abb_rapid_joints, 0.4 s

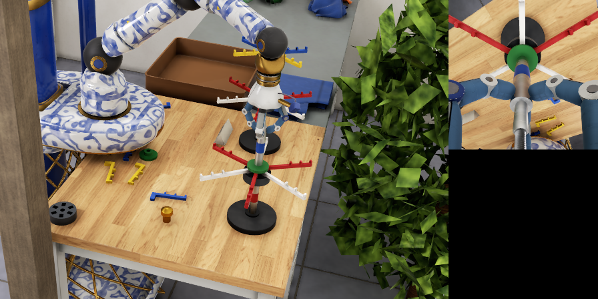R joints -11 44 -54 71 35 81 108, 576 -169 284, 0 0 -100, -84 -54 0, 17, tips 0 -18 132, 13 7 132, -14 8 132. Torso joints 588. Base. Camera 794 -1543 1132, -19 82 -55, 96 27 7
MoveAbsJ [-11.2,44.1,-53.9,70.8,34.9,81.3,108.2], vmax, fine, tool0;
g_MoveTo 16.6;
Set_thumb [0.0,-18.0,132.0];
Set_index [13.1,7.2,131.6];
Set_middle [-14.1,7.5,131.9];
Set_torso [587.8];
Set_base [0.0,0.0,0.0];

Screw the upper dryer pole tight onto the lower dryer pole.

MoveAbsJ [-14.9,48.8,-64.3,70.7,43.0,84.7,153.0], vmax, fine, tool0;
g_MoveTo 2.0;
Set_thumb [0.0,-11.2,128.5];
Set_index [4.9,2.9,125.8];
Set_middle [-5.4,0.5,124.9];
Set_base [0.1,0.0,0.0];
